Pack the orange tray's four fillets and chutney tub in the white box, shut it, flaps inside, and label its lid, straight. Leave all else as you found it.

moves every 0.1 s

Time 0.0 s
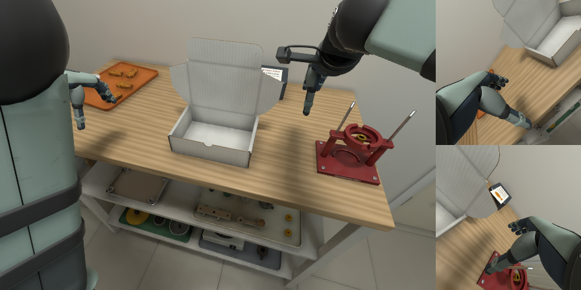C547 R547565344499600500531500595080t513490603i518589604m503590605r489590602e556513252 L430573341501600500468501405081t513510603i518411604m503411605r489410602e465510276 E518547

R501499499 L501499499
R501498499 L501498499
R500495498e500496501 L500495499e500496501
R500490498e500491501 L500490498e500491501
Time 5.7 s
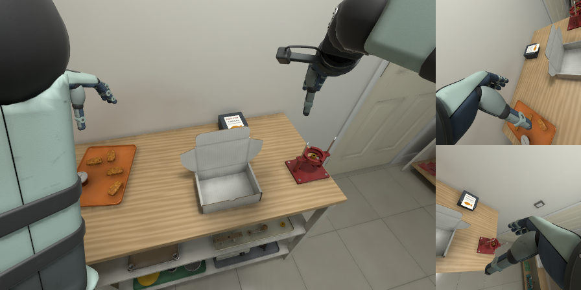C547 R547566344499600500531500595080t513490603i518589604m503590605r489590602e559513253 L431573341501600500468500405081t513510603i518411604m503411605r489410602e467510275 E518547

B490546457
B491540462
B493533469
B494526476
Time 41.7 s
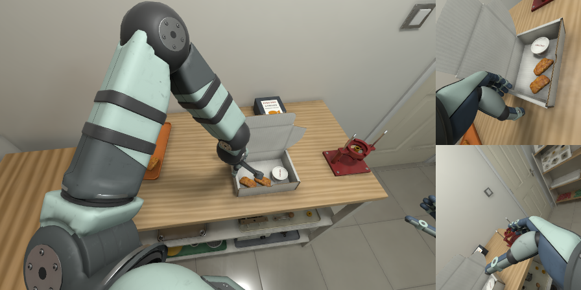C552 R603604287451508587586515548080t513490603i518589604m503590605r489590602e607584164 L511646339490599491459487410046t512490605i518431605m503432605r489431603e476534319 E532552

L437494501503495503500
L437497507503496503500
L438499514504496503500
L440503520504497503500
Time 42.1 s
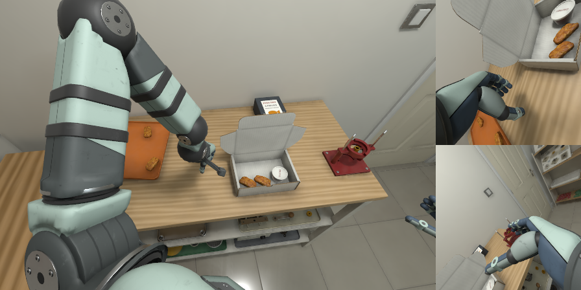C552 R604604287451508587586515548080t513490603i518589604m503590605r489590602e607584164 L485645343487599495465491407046t512490605i518431605m503432605r489431603e457531321 E532552

L441505524505498503500e442511502
L441507524506498503500
L440508521507498503500
L440509518508498504500
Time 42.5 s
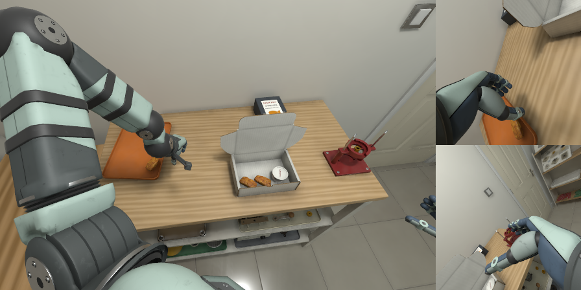C552 R604604287451508587586515548080t513490603i518589604m503590605r489590602e607584164 L460649352482598503469498405046t512490605i518431605m503432605r489431603e433536320 E532552

L440510515508498504500
L442512513507499503500
L446514510506500503500e473513490
L456512507505500503500e491508498
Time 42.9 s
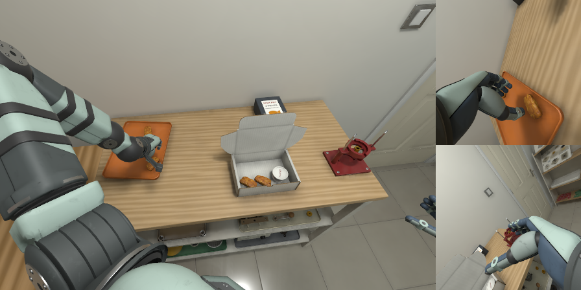C552 R604604287451508587586515548080t513490603i518589604m503590605r489590602e607584164 L437654358477597512470505405046t512490605i518431605m503432605r489431603e416542315 E532552

L468509505504500503500e497506502
L484504502
hold
hold
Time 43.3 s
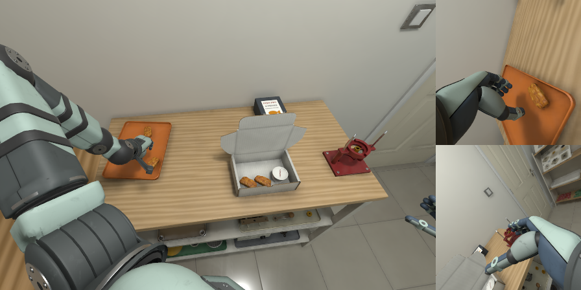C552 R604604287451508587586515548080t513490603i518589604m503590605r489590602e607584164 L431656359475596514470507405046t512490605i518431605m503432605r489431603e415544315 E532552

L500499499
L500500499t500501500i500498500m500498500r500498500
L500502499t500505500i500495500m500494500r500494500
L501505499500500499500t500508500i500492500m500491500r500491500
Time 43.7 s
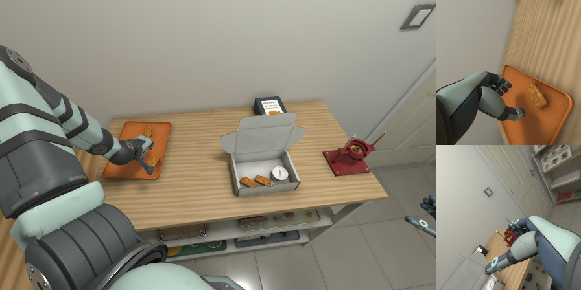C552 R604604287451508587586515548080t513490603i518589604m503590605r489590602e607584164 L431657359475596514470507405053t512493605i518428605m503428605r489427603e415544315 E532552

L501506499t500511500i500490500m500490500r500490499
L501506498t500511500i500490500m500489500r500489499
L501506498499501500500t500511499i500490499m500489500r500490500
L501506498499501499500
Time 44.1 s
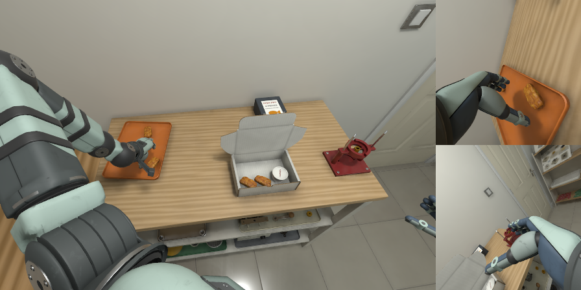C552 R604604287451508587586515548080t513490603i518589604m503590605r489590602e607584164 L432660359476596514470506405080t512507604i518415605m503414605r489414602e414547316 E532552

L501506498
L500506498
L500506498
L501506498499500499500
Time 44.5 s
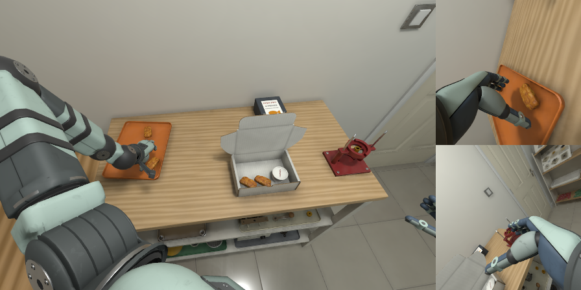C552 R604604287451508587586515548080t513490603i518589604m503590605r489590602e607584164 L432663359477596513470506405081t512509604i518413605m503412605r489412602e412550316 E532552

L502507498
L501508498
L501511498
L501513499500501499500
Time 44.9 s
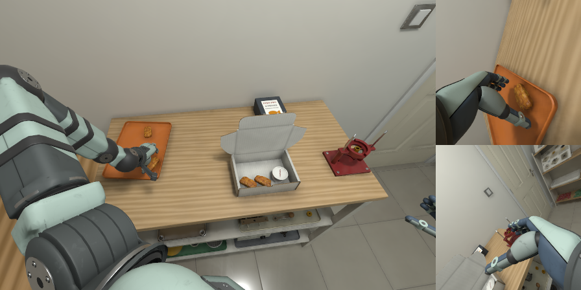C552 R604604287451508587586515548080t513490603i518589604m503590605r489590602e607584164 L433667358478597512470505405081t512509604i518413605m503412605r489412602e411554317 E532552

L500517499e488520497
L500517499
L500511499
hold
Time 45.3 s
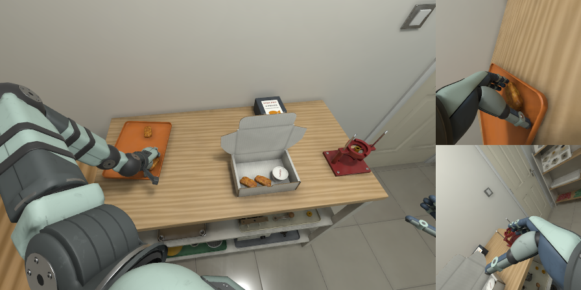C552 R604604287451508587586515548080t513490603i518589604m503590605r489590602e607584164 L433673358479597512469505405081t512509604i518413605m503412605r489412602e407562316 E532552

hold
hold
hold
hold
L500499498
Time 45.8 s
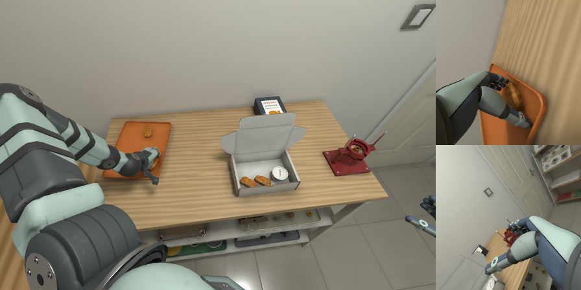C552 R604604287451508587586515548080t513490603i518589604m503590605r489590602e607584164 L433672358479597513469505405081t512509604i518413605m503412605r489412602e407562316 E532552

hold
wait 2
Lt500494501i500506501m500504500r500503500
Lt500491501i500510501m500507500r500506500
Lt500489500i500512500m500510500r500509500
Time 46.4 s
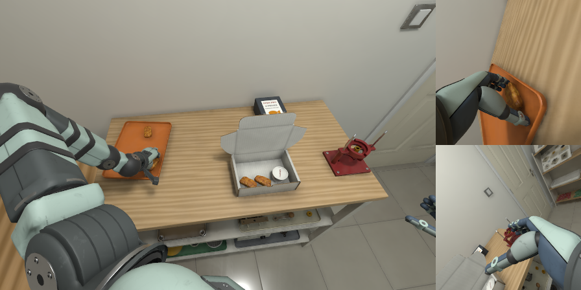C552 R604604287451508587586515548080t513490603i518589604m503590605r489590602e607584164 L433672358479597513469505405074t512504605i518419606m503416605r489415602e407562316 E532552

Lt500489500i500511500m500510500r500510500
Lt500490500i500509500m500511500r500511500
Lt500499500i500501500m500503500
Lt501495500i499503500m500499500
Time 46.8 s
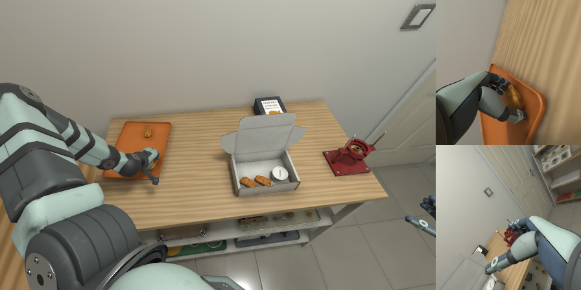C552 R604604287451508587586515548080t513490603i518589604m503590605r489590602e607584164 L433672358479597513469505405058t512497605i518427605m503426605r489428602e407562316 E532552

Lt501488500i499505500
Lt501485500i499507500m501501500
Lt500487500i500508500m501502500
Li500510500m500505500r500502500
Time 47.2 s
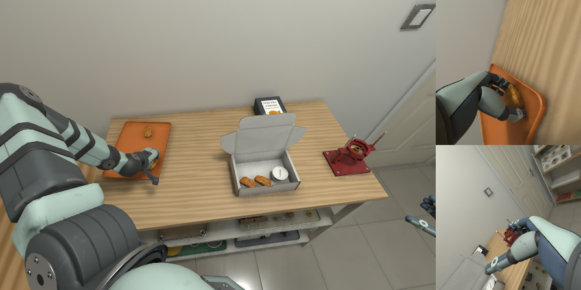C552 R604604287451508587586515548080t513490603i518589604m503590605r489590602e607584164 L433672358479597513469505405056t513494605i518426605m503424605r489429602e407562316 E532552

Li500511500
hold
Lt501488499
hold
L500492499
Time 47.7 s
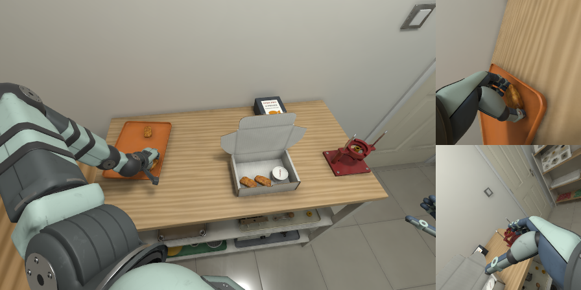C552 R604604287451508587586515548080t513490603i518589604m503590605r489590602e607584164 L433672358479597512469505405055t512494605i518427606m503426605r489431602e407562316 E532552

L500477500
L508464499499502500500
L522457495498507501500
L537462490498513501500e521462497
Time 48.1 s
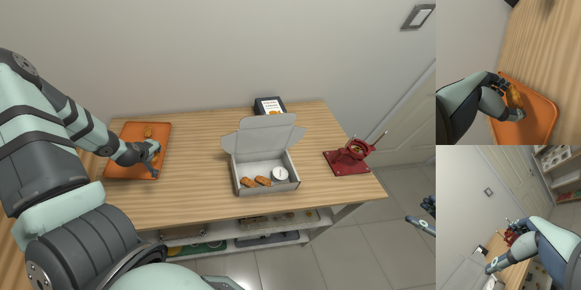C552 R604604287451508587586515548080t513490603i518589604m503590605r489590602e607584164 L440657357479597513462504407055t512494604i518427606m503426605r489431602e415547316 E532552

L550472487497517500500e519475499
L557482484496520499500e520484503
L559486482497521500500e522489507
L559489480498521499500
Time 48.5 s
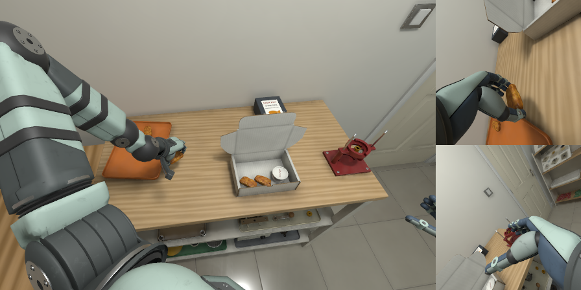C552 R604604287451508587586515548080t513490603i518589604m503590605r489590602e607584164 L464649351483598514437501422055t512494604i518427606m503426605r489431602e423539317 E532552

L560492479499521498500
L560496478499521498500
L560498480500521499500
L561500484500520499500
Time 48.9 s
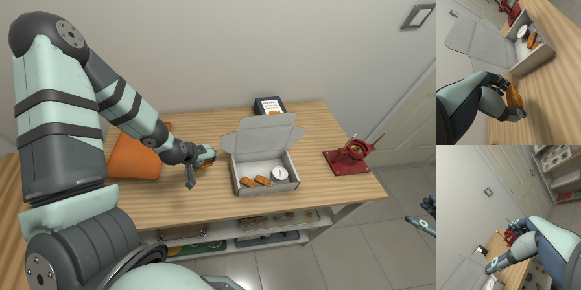C552 R604604287451508587586515548080t513490603i518589604m503590605r489590602e607584164 L489648343490598518417501445055t512494604i518427606m503426605r489431602e436538323 E532552

L562502489500520499500
L562503497500519499500
L562503506500518500500
L561502514500517500500
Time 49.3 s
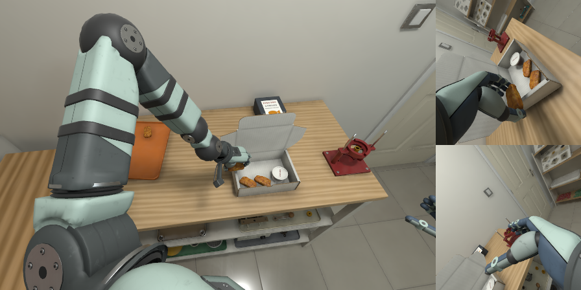C552 R604604287451508587586515548080t513490603i518589604m503590605r489590602e607584164 L516649343495598520405501469055t512494604i518427606m503426605r489431602e457540327 E532552

L559502520500516500500
L556503524500515500500
L553503525500514500500
L546502522500512500500
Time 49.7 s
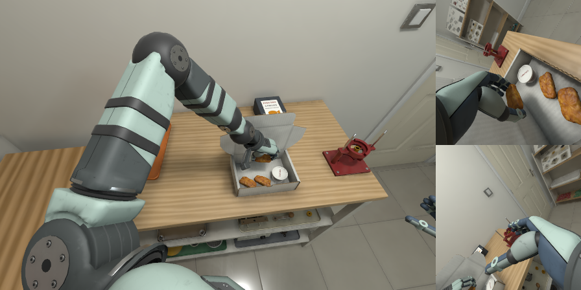C552 R604604287451508587586515548080t513490603i518589604m503590605r489590602e606584164 L540651353498598520400500490055t512494604i518427606m503426605r489431602e474547327 E532552

L536501517500509500500
L522500510501506500500
L508499504
hold
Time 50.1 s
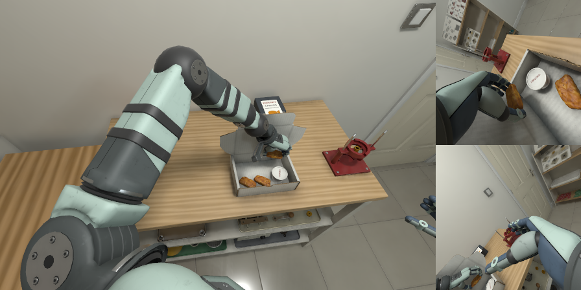C552 R603604287451508587586515548080t513490603i518589604m503590605r489590602e606584164 L548651357499598521400500498055t512494604i518427606m503426605r489431602e481552326 E532552

hold
hold
hold
hold
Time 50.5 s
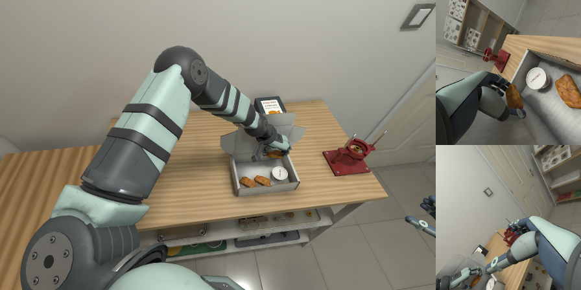C552 R603604287451508587586515548080t513490603i518589604m503590605r489590602e606584164 L548651357499598521400500497055t512494604i518427606m503426605r489431602e481552326 E532552

L498500501
hold
hold
hold
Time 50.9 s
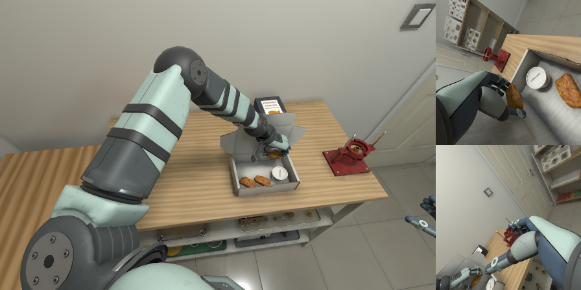C552 R603604287451508587586515548080t513490603i518589604m503590605r489590602e606584164 L548651358499598521400500497055t512494604i518427606m503426605r489431602e481552326 E532552

L497514501
L497529503
L497538503
L498538501
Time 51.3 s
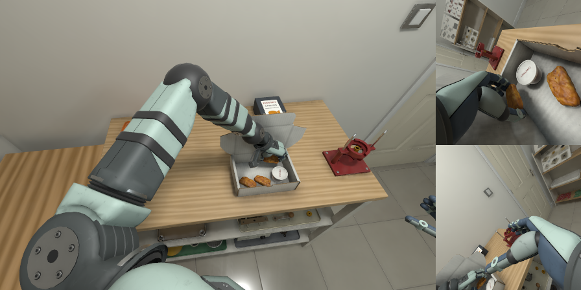C552 R603604287451508587586516548080t513490603i518589604m503590605r489590602e606584164 L547664359499598521400500497055t512494604i518427606m503426605r489431602e483560328 E532552

L499531499
L499520499
L499509499
hold
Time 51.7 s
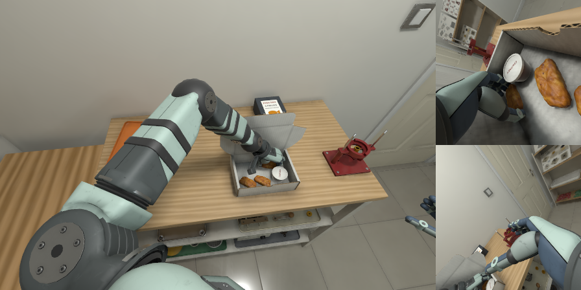C552 R603604286451508587586515548080t513490603i518589604m503590605r489590602e606584164 L547672359499598521400500497055t512494604i518427606m503426605r489431602e485569328 E532552

hold
hold
Lt501494500i500504500m500501500
L498498500t500499500i500501500m500501500
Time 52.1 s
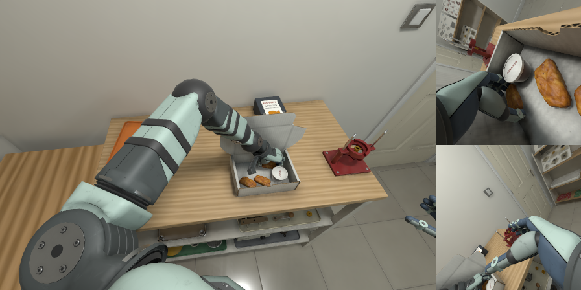C552 R603604287451508587586515548080t513490603i518589604m503590605r489590602e606584164 L547672359499598521400500497056t513495604i518427606m503425605r489431602e485569328 E532552

Lt500501500i500499500m500499500r500499500
L499498499
L499498499t500501500i500499500m500499500r500498500
L499495499i500499500m500498500r500498500
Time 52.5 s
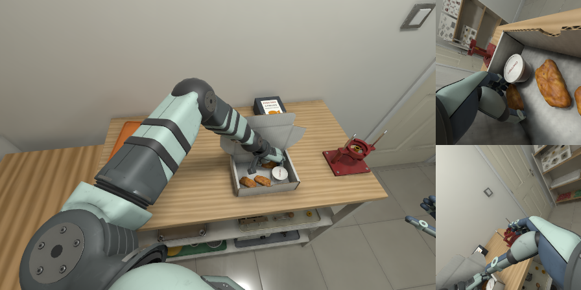C552 R603604287451508587586515548080t513490603i518589604m503590605r489590602e606584164 L547671359499598521400500497060t512497604i518425605m503424605r489430602e485568328 E532552

L498482500t500505500i500495500m500495500r500494500e494488501
L497467500500499500500t500507500i500493500m500494500r500490500
L490455497t500505500i499495500m500496500r500490500
L479452494501500500500
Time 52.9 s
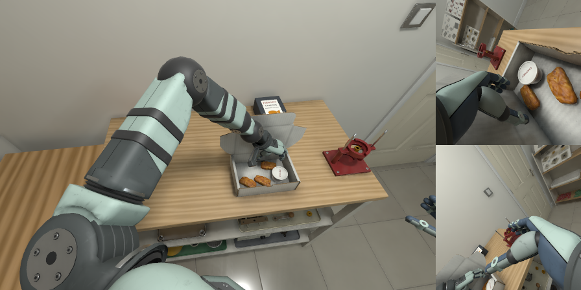C552 R603604286451508587586516548080t513490603i518589604m503590605r489590602e606584164 L545656358499598522400500496072t512503604i518418606m503418606r489419603e481557328 E532552

L460467489502500501500
L443487484503500502500
L435497481503500502500
L434498481503500502500e456484500
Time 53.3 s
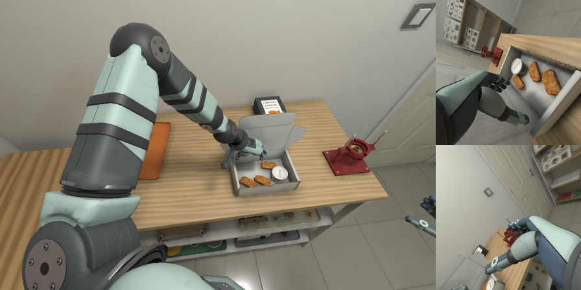C552 R603604287451508587586515548080t513490603i518589604m503590605r489590602e606584164 L522650351497597526400498497072t512503604i517419606m503418606r489418603e467543327 E532552

L434498483503499502500e453488498
L434499487503499503500e451491496
L434499493503499503500e450495493
L434499500503498502500e451497490
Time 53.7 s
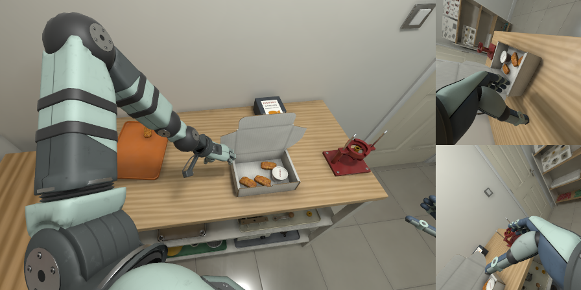C552 R604604287451508587586515548080t513490603i518589604m503590605r489590602e607584164 L495650347493595531400495495072t512503604i517419606m503418606r489418603e445539326 E532552

L435501511503497502500e455499488
L438502522503496502500
L443502533503496503500
L448502540502495503500
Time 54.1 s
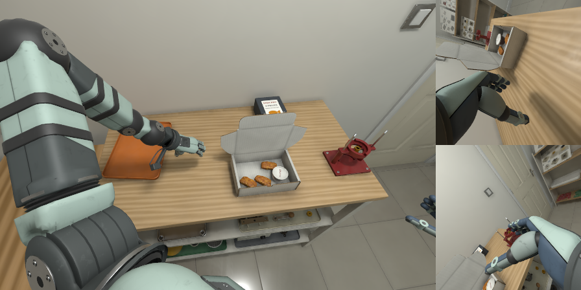C552 R604604287451508587586515548080t513490603i518589604m503590605r489590602e607584164 L470651358489593534401492489072t512503604i517419606m503418606r489418603e429540321 E532552

L450502543501495502500
L450503543500495502500
L450503542499495502500e486518502
L450503542498494501500
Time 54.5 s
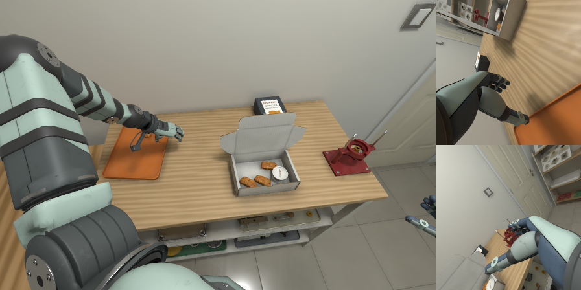C552 R604604287451508587586515548080t513490603i518589604m503590605r489590602e607584164 L448652376484593532402489482072t512503604i517419606m503418606r489418603e423545321 E532552

L451504543498494500500
L453505544498493500500
L455505544499493500500
L458505542500493499500
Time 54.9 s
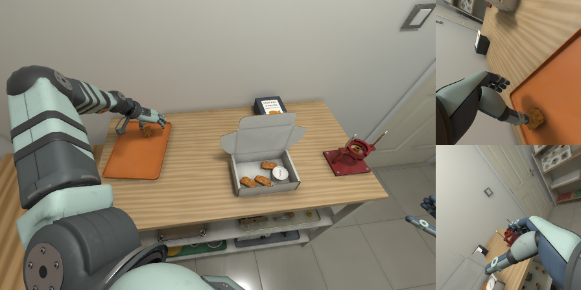C552 R604604287451508587586515548080t513490603i518589604m503590605r489590602e607584164 L428655394481594527404489473072t512503604i517419606m503418606r489418603e419559323 E532552

L465504533500493499500
L474502523500495500500
L486500512
L495499503501499500500
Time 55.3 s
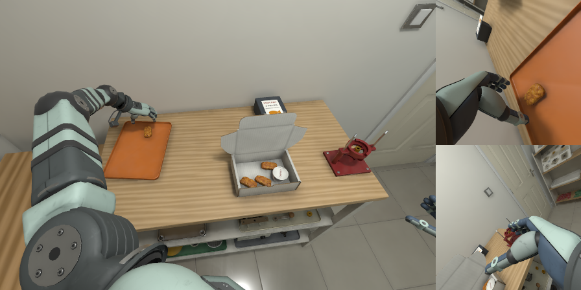C552 R604604287451508587586515548080t513490603i518589604m503590605r489590602e607584164 L419656403480595525406489467072t512503604i517419606m503418606r489418603e419574325 E532552

hold
hold
hold
hold
L502498498
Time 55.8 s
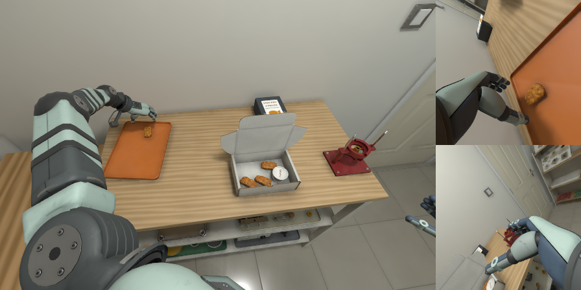C552 R604604287451508587586515548080t513490603i518589604m503590605r489590602e607584164 L418656403480595526406490467072t512503604i517419606m503418606r489418603e419574325 E532552

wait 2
L500499498
hold
L500500498t500498500m501501500
L500510497t500495500i500504500m501504500r500504500
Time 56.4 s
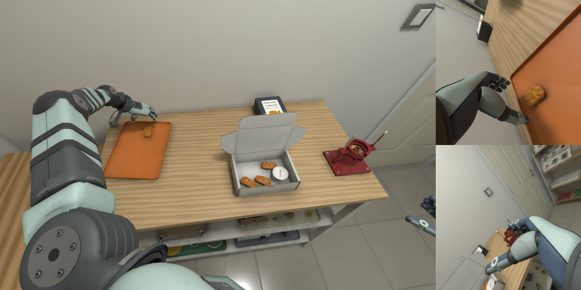C552 R604604287451508587586515548080t513490603i518589604m503590605r489590602e607584164 L419656403480595526406490467071t512503604i517419606m503418606r489418603e419573325 E532552

L499521496t500495500
L499528496t500495500i500504500m500505500r500504500
L500529496t500499500i500499500m499500500r500504500
L501526497t500494500i500502500m500501500
